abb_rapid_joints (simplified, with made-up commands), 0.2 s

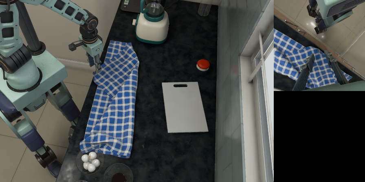R joints -9 15 61 138 -23 36 4, 159 283 70, 0 1 -100, -99 10 0, 42. Torso joints 405. Camera 818 -171 1029, -36 42 -83, 73 68 3
MoveAbsJ [-8.8,15.5,61.2,137.8,-23.0,36.4,3.6], v10, fine, tool0;
g_MoveTo 42.3;
Set_torso [404.6];

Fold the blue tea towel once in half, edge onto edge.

MoveAbsJ [-4.0,18.6,66.9,137.7,-28.0,37.9,-13.1], v150, fine, tool0;
